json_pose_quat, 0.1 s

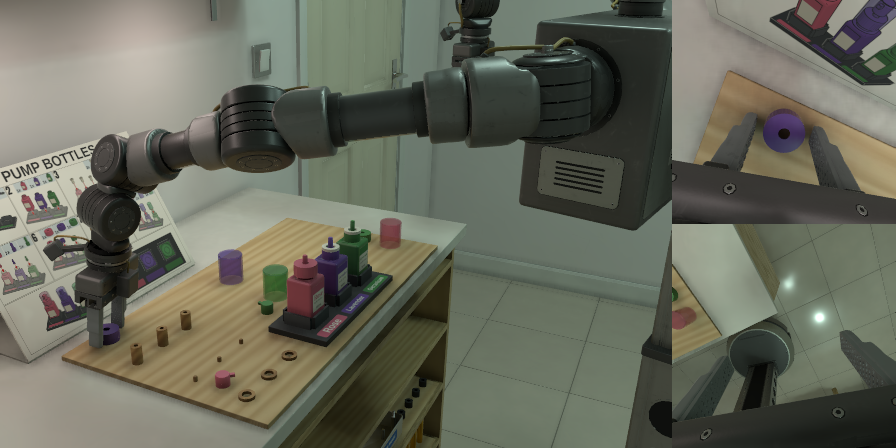R 488 -311 298, 0 0 -100, 0 -100 0, 110. L 634 580 27, 13 6 -99, 43 -90 0, 55. Base. Camera -285 1118 595, 59 -72 -36, -77 -63 0
{"right": {"position": [0.488, -0.311, 0.298], "rotation": [0.000, -1.000, 0.000, 0.000], "gripper": 0.110}, "left": {"position": [0.634, 0.580, 0.027], "rotation": [0.014, -0.973, -0.218, -0.069], "gripper": 0.055}, "base": [0.000, 0.000, 0.000]}

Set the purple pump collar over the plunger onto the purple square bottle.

{"right": {"position": [0.489, -0.311, 0.298]}, "left": {"position": [0.633, 0.581, 0.027], "gripper": 0.028}}
